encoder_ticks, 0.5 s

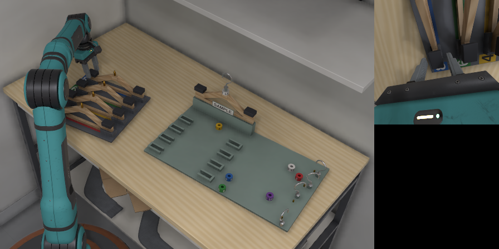R joints -28 13 94 -9 78 -60, 692 298 71, 0 -17 -99, -100 0 0, 48. Camera -612 -798 1376, 65 32 -69, 46 -89 3
1730,2190,3121,1949,2931,1365,48

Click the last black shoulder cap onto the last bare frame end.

1760,2171,3141,2044,2876,1312,48
